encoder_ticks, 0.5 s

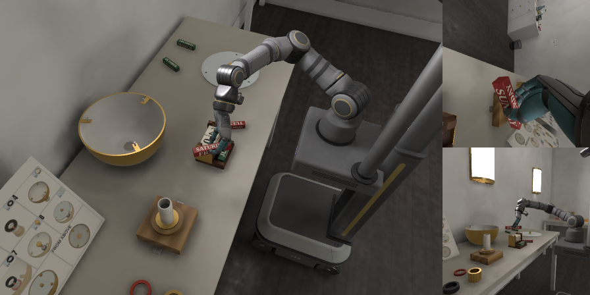R joints 24 69 97 92 -46 55 -74, 426 344 961, 38 30 -87, -62 78 0, 17, tips 13 24 104, 17 53 105, 3 53 105. Torso joints 467. Base. Camera 228 927 1759, 17 -59 -79, -94 -34 5
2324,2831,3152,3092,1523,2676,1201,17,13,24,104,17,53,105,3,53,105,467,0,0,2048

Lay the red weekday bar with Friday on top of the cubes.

2282,2931,3210,2870,1589,3016,854,2,14,36,100,17,45,102,3,49,103,467,0,0,2048
